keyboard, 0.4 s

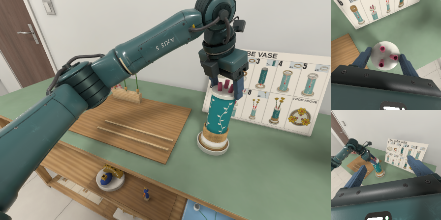R 377 -40 137, -26 29 92, 96 -5 29, 110. L 172 192 390, 38 90 22, 48 1 -88, 75. Base. Head 14 34. Camera 416, 0 56 83, 100 0 0

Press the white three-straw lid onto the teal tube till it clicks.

L> r2 s1 z15
